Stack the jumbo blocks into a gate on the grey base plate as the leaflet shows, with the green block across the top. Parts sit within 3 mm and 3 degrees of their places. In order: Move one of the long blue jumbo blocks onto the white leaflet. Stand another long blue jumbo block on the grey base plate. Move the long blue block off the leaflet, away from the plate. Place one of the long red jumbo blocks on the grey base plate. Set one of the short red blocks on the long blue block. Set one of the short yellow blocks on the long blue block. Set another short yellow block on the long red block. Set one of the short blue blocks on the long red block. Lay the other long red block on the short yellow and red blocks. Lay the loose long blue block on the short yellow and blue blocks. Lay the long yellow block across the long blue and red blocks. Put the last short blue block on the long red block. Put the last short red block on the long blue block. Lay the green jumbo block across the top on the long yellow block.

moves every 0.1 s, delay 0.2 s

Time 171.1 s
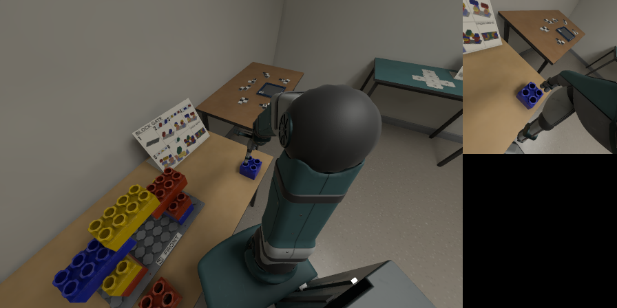C549 R520643373477596485531522592096t515488623i521606624m504606625e526532285

B545498465
B534499473
R500499499 B522499483
R500499498 B510500493
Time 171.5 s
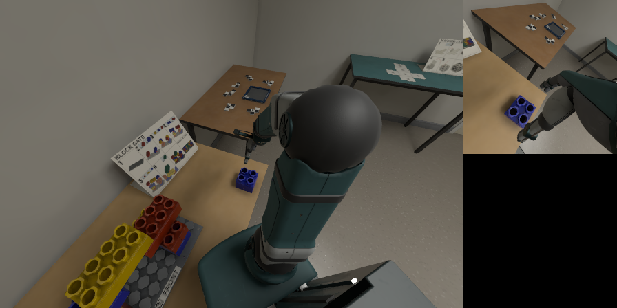C549 R520644373476596485532522592096t515488623i521606624m504606625e527532282

hold
hold
hold
hold
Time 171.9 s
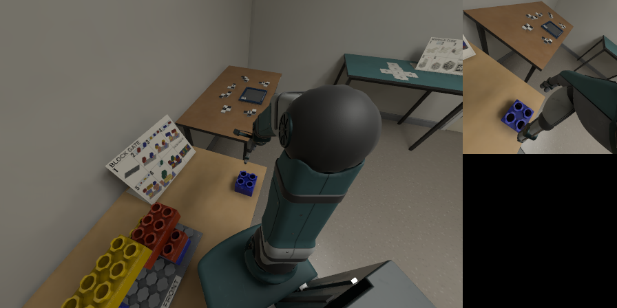C549 R520643373476596485532522592096t515488623i521606624m504606625e526532285

hold
hold
R500500500500500500500
hold
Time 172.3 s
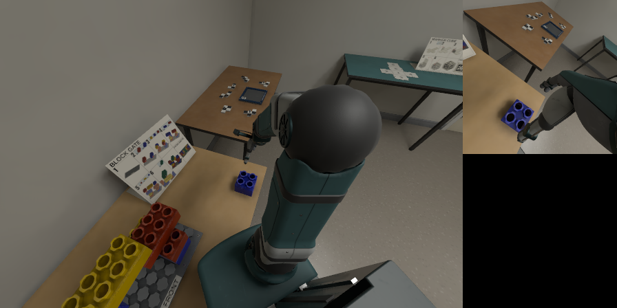C549 R520643373476596485532522592096t515488623i521606624m504606625e526532285

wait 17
R501514500
R501529500
R501543501
R502550501
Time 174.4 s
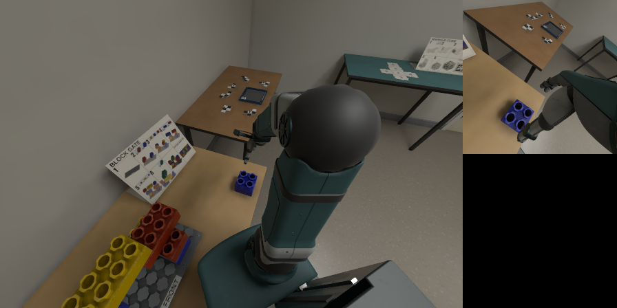C549 R520645373476596485532522592096t515488623i521606624m504606625e526532286

R503555500
R503557500
R502558500
R501556500
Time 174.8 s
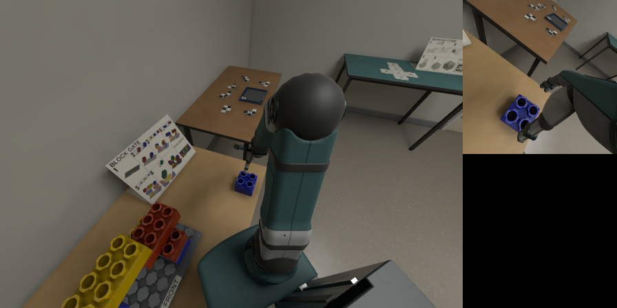C549 R520662373477596484532523592096t515488623i521606624m504606625e526537303

R501548500
R501538500
R501525500
R501516500
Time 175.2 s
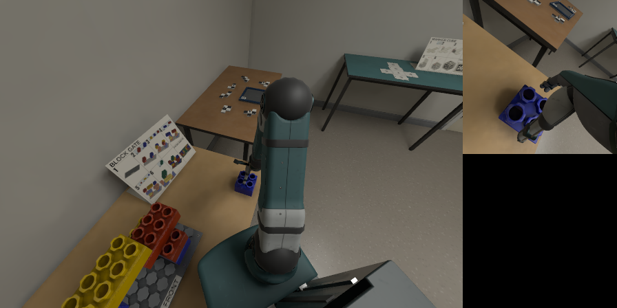C549 R520688373477596484532523592096t515488623i521606624m504606625e527548324

R501507500
hold
R500500500500500500500
hold
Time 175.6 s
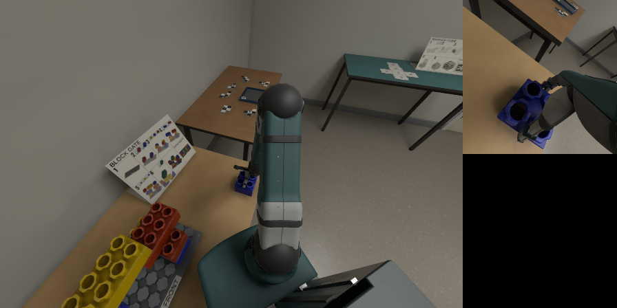C549 R521696374477596485532522592096t515488623i521606624m504606625e527554331

R500500500
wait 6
Rt500502501i500498501m500499500
Rt500511502i500492501m500495500
Ri500493501
Rt500507501i500497500m500495500
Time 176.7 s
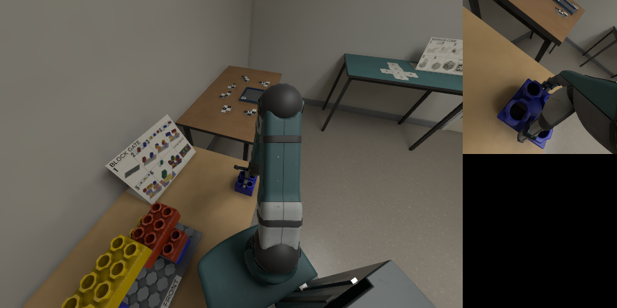C549 R521696374477596485532522592096t515488623i521606624m504606625e527554331

Rt499499500i500506498m500495500
Rm500495500
Rm500495500
Rm500495500
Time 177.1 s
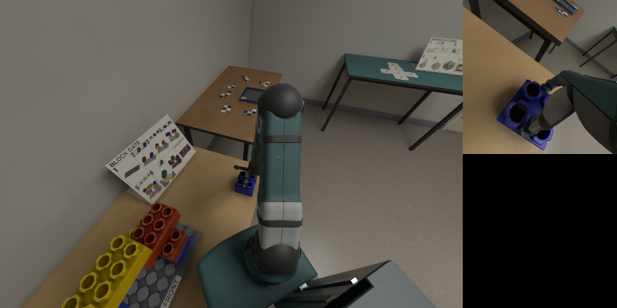C549 R521696374477596485532522592089t515495624i521598627m504600625e527554331

Rt500502500m500499500
Rt500509502i501500500m500499500
Rt500516502i500495501m500497500
Rt500519502i500493502m500494500
R499498500m500493500
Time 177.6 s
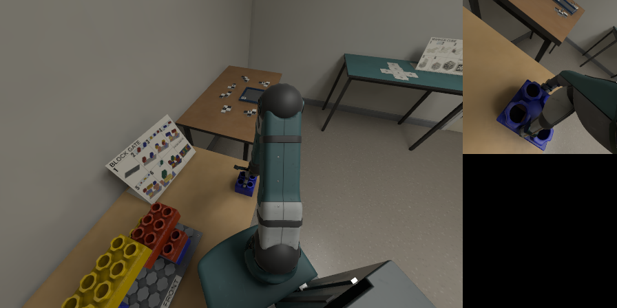C549 R521696374477596485532522592087t515495624i521599626m504596625e527554331

R497490499500499500500m500492500
R493480497500497500500t501515501i500494501m500491500
R484472492500494499500
R475468487500490499500
